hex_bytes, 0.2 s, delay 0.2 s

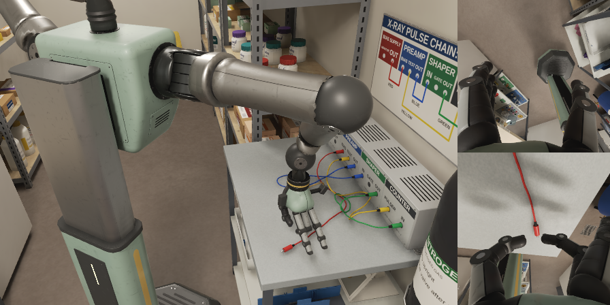R 153 758 771, -4 99 -10, 45 -7 -89, 22, tips 0 -21 128, 23 102 130, 0 19 131, -23 100 131. L -466 492 1344, 0 100 0, 88 0 -47, 126, tips 0 76 145, 23 -74 147, 0 -74 147, -23 -74 147. Camera 819, -2 54 84, 100 4 0

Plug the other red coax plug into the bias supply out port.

800800800800800800D24800800800800800800800800800800800800800800800800800800000800800800800800800800800800800800800
